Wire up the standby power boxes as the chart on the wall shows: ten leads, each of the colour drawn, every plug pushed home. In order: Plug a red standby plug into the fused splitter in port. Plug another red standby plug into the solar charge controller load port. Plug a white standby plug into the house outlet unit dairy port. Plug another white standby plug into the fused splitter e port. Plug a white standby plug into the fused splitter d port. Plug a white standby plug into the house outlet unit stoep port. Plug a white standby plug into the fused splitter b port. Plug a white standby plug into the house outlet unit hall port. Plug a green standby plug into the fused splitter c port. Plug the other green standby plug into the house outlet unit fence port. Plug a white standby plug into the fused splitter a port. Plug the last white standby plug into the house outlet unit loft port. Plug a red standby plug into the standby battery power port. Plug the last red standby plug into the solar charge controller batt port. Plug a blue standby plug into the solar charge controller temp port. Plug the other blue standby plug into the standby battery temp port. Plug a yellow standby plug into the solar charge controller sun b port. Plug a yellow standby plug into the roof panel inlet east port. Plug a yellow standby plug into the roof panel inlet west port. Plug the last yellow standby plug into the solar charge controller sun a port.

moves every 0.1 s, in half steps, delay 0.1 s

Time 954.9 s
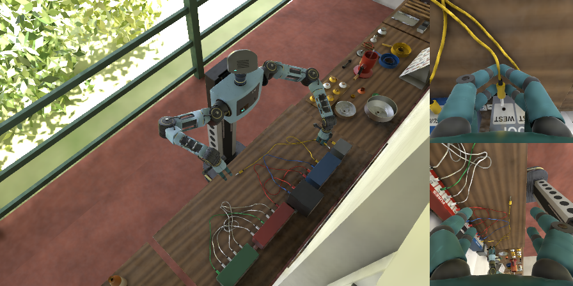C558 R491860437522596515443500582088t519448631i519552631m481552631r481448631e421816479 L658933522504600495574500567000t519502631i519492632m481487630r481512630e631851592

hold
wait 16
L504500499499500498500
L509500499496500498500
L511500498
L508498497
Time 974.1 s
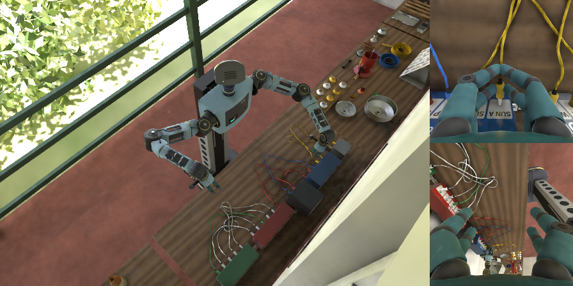C558 R475860419522596516442500582088t519448631i519552631m481552631r481448631e405816459 L645932501495600505569500572000t519503631i519493632m481486631r481510631e612852561

L514498486
L514500486
L515498487
L519498485
L519498482
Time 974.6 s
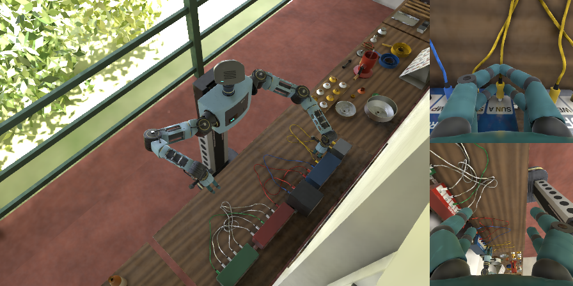C558 R475860419522596515442500581088t519448631i519552631m481552631r481448631e405816459 L647932499495600506569500572000t519503631i519493632m481486631r481510631e611852557

L518500483
L513498487
L511498491
hold
hold
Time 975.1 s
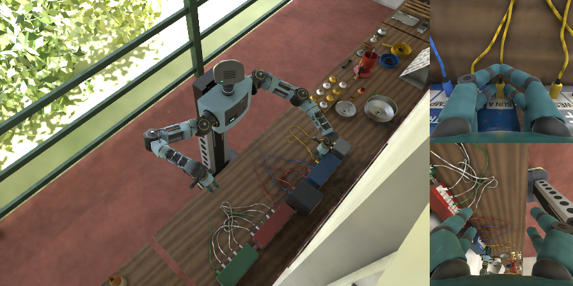C558 R475860419522596515442500581088t519448631i519552631m481552631r481448631e405816459 L649932497495600506569500572000t519503631i519493632m481486631r481510631e610853552

hold
hold
R522508497500506500500 L505498497t500484490i500528482m500526487r500475486
R543514495499516503500 L499498503t500509500i500502496m500502498r500499498
R566522494498540504500 Lt500535502i500468501m500473502r500530502
R576526495497564507500 L499496503t500546500i500457500m500462500r500541500
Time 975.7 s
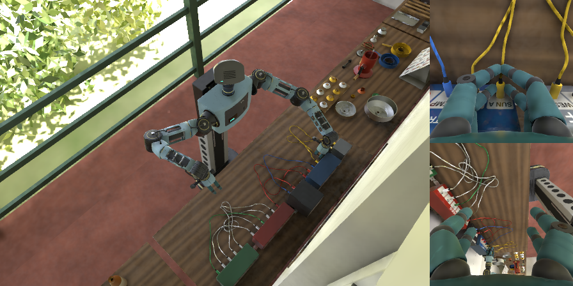C558 R479861418522597514446500584088t519448631i519552631m481552631r481448631e406816458 L649932497495600505569499572000t519508631i519493631m481485631r481513631e610853553

R574526499497586507500 L496486505t500537499i500457499m500464499r500538499e508484512
R567524503497600507500 L489472509i500476497m500478498r500521498
R563522501497608507500 L475454520m500479498r500508499
R561524498500610507500 L460440534498504501500i500494499m500479497
R562524495501610509500 L459426557498522501500i500498500m500480497
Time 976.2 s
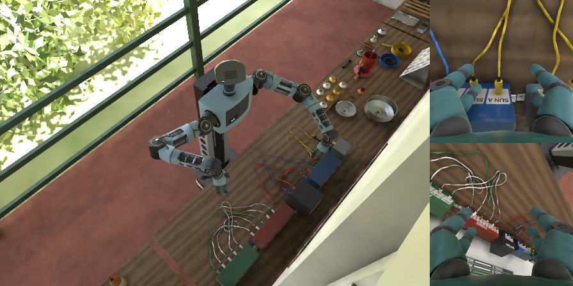C558 R493866417519598499506500600088t519448631i519552631m481552631r481448631e411818449 L648927499496600505569499572087t519552632i519448631m481452632r481552631e613849558

R564522495503612508500 L469418576498546501500m500496499
R567520499504612507500 L489414580497572499500i500501500m500504501
R565520500504612507500 L506416573497590499500m500507501
R564522498506612506500e606596439 L517418561497600499500
R563524496506612506500e609574451 L522420555496604501500
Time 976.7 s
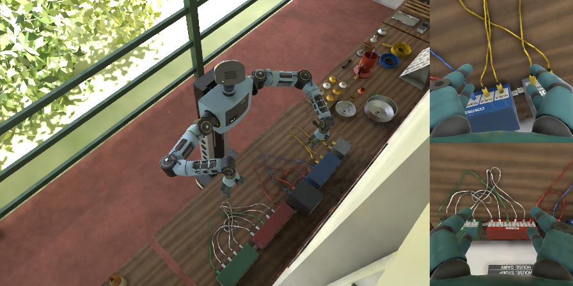C558 R506871416509599491575499566088t519448631i519552631m481552631r481448631e426835432 L644911512499600504592499539088t519552631i519448631m481446631r481552631e616842578

R564524495508612504500e597544461 L524420554497606502500
R563522496508610502500e588522470 L525420555497606502500
R563522496508610502500e577504475 L526420557497606502500
R563522496509610499500e570494479 L526418557495602503500
R567524496508610497500e568496483 L527420554497584502500
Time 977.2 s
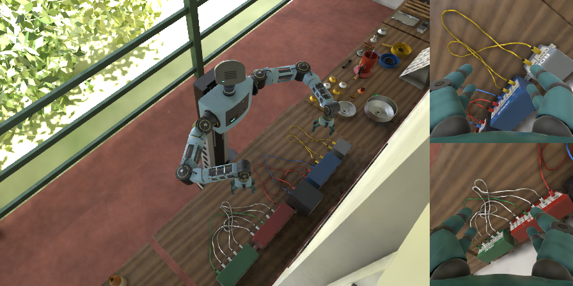C558 R519876415499600495600500494088t519448631i519552631m481552631r481448631e445845424 L650895523500600500594500467088t519552631i519448631m481448631r481552631e614836590

R572526493507608496500e569504488 L525424551498560501500
R575528493507588496500 L520438540498536501500
R575528493504564495500 L514454532
R562524495502536496500 L506474520
R545518496501518497500 L502486511
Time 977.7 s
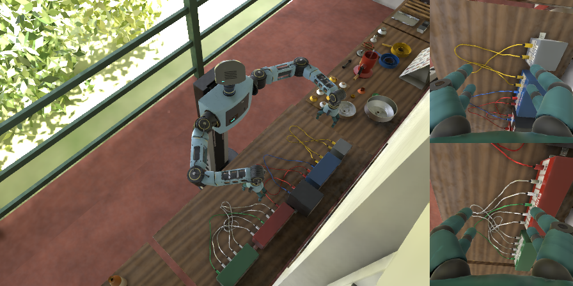C558 R534882413499600500577501436088t519448631i519552631m481552631r481448631e460846422 L654882531499600499577500437088t519552631i519448631m481448631r481552631e613832596

R526510499
hold
hold
hold
hold
hold
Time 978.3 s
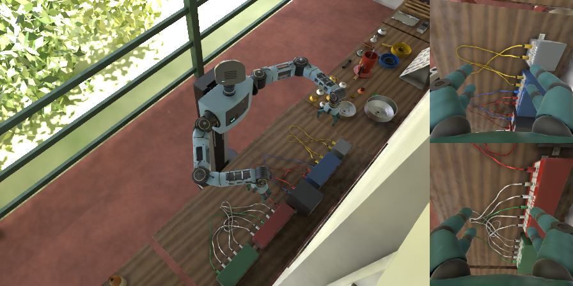C558 R539884413500600500574500433088t519448631i519552631m481552631r481448631e465847422 L655881532499600499577500436088t519552631i519448631m481448631r481552631e612832597

hold
R496500498 L494498499
hold
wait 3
R485500513 L485498513
R468500528 L470498527
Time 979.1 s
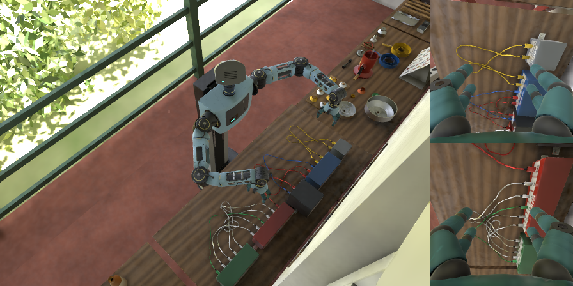C558 R539884412500600500574500433088t519448631i519552631m481552631r481448631e465847422 L654881532499600499577500436088t519552631i519448631m481448631r481552631e612832596

R450500548 L450498548
R434498563 L434498563
R420498575 L422498577
R415498581 L415498581
R420500575 L420498575
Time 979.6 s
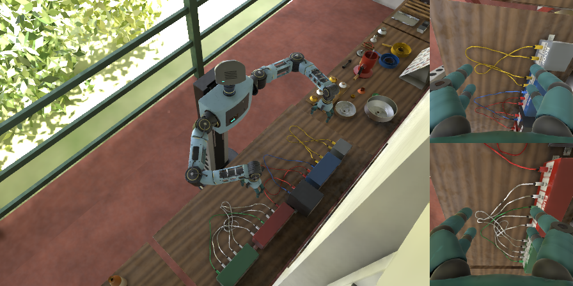C558 R530884422500600499574499433088t519448631i519552631m481552631r481448631e455847423 L645881541499600498577499436088t519552631i519448631m481448631r481552631e607832608

R431500566 L431500566
R447500550 L449500549
R463500535 L463500535
R478502522
R489500509
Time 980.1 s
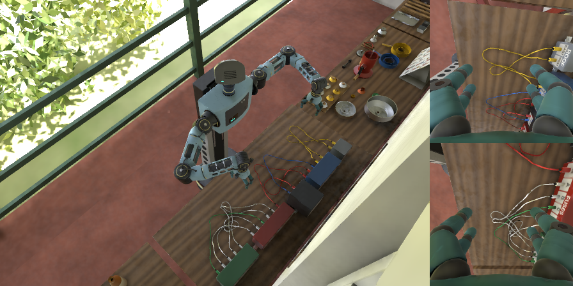C558 R517884434500600499574499433088t519448631i519552631m481552631r481448631e442844425 L632881554499600498577499436088t519552631i519448631m481448631r481552631e597831622

L495498503
hold
hold
hold
hold
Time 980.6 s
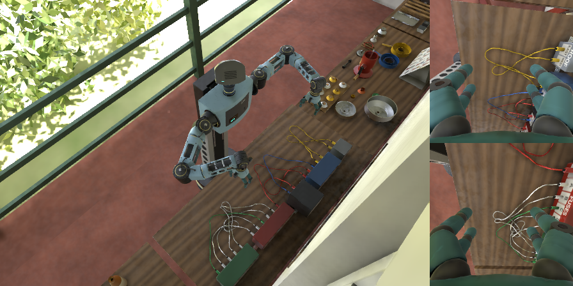C558 R516884435500600500574500433088t519448631i519552631m481552631r481448631e441844425 L631881555499600499577500436088t519552631i519448631m481448631r481552631e596831623

hold
hold
hold
hold
hold
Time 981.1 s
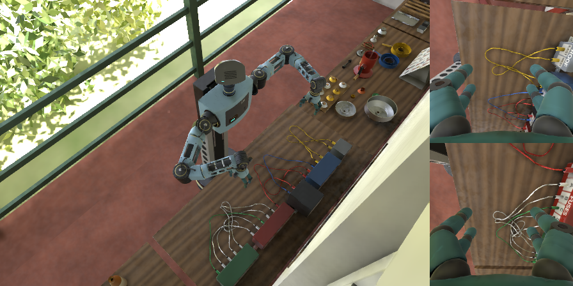C558 R516884435500600500574500433088t519448631i519552631m481552631r481448631e441844425 L631881555499600499577500436088t519552631i519448631m481448631r481552631e596831623

done
